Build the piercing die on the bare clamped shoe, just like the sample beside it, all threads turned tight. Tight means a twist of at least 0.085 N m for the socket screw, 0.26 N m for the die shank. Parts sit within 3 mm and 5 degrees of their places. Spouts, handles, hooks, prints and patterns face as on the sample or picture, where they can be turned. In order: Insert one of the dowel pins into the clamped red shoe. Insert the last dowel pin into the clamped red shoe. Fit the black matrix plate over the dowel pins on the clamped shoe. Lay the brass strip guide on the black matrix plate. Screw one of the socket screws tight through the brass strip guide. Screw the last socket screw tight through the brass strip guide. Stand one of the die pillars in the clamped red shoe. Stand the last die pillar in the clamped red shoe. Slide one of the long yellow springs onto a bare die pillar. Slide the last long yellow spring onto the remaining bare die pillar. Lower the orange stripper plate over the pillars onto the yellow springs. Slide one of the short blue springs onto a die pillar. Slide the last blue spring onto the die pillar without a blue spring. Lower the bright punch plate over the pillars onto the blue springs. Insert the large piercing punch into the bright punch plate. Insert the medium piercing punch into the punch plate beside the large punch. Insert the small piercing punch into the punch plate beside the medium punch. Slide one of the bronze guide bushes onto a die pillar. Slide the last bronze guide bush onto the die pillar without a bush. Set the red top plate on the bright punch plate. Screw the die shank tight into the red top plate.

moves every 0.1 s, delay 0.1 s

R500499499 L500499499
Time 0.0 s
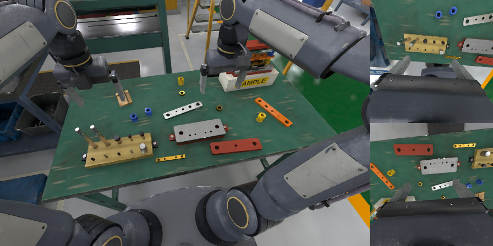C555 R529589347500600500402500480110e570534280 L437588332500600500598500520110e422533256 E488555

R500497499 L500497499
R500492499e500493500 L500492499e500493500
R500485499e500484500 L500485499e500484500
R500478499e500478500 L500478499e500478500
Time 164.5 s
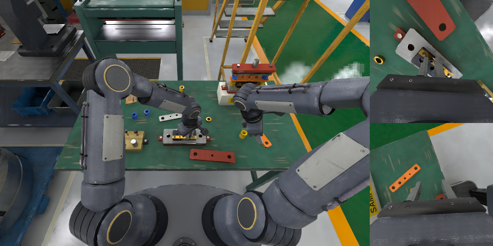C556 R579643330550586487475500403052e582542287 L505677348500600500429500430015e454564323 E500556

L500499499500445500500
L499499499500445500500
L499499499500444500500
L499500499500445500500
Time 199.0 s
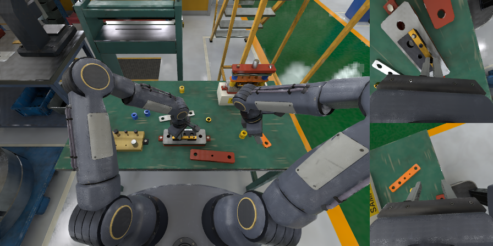C556 R579644330550586487475500403052e582542288 L494677347500600500433500426007e441565324 E500556

L499500499500555501500
L499500499500555500500
L499500499500554500500
L499500499500555500500
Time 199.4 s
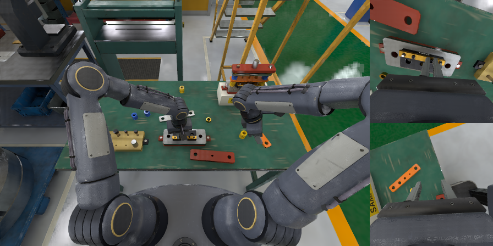C556 R579644330550586487475500403052e582542288 L493677347500600501400500494007e436569326 E500556

L499500499499554500500e487515505
L499500499499552500510
L499500499500533500507
hold
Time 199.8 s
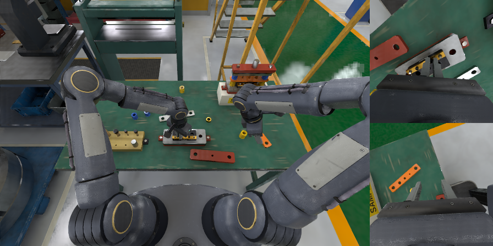C556 R579644330550586487475500403052e582542287 L493677347500600500424500565007e431574327 E500556

L500500499500502500500
L500499499500496500500
L500499499500478500500
L499499499500457500500
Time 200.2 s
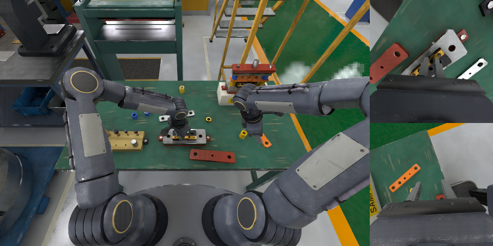C556 R579643330550586487475500403052e582542287 L493677347500600500431499572014e431575328 E500556

L500499500500447500500
L500499500500444500500e509491497
L500499500500445500500
L500499500501444500500
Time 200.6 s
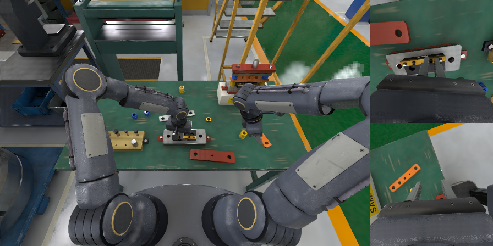C556 R579644330550586487475500403052e582542287 L493677347500600500400500503014e436570326 E500556

L500499499501444500500
L500499499500444500500
L500499499500443499500
L500499499500444500500
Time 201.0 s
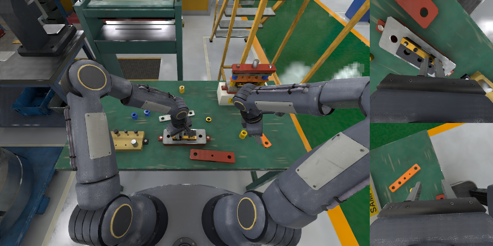C556 R579644330550586487475500403052e582542287 L493677347500600500421500438014e440566324 E500556

L500499499500444500500
L500499500500444500500
L499499499501445500500
L499500499501444500500
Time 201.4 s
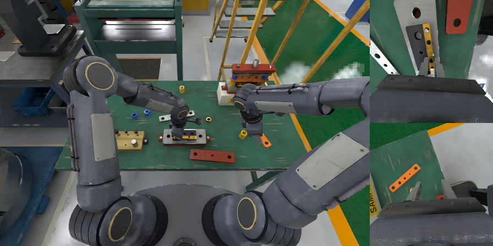C556 R579644330550586487475500403052e582542287 L493677347500600500489500401014e446561321 E500556

L500500499500444500500e515493494
L500499499500444500500
L499499499500445500500
L499499499500444500500
